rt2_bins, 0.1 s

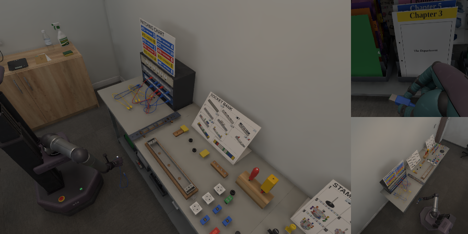R 447 -126 326, 11 66 -74, 99 -17 0, 3, tips 17 33 125, 16 57 126, 7 45 65, -10 43 57, -21 41 52. Base. Camera 324 -1207 1842, 41 58 -70, 83 -56 2

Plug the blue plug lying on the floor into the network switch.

0 129 128 135 128 128 128 255 128 128 128 128 128 128 128 128 128 128 128 128 128 128 128 128 128 128
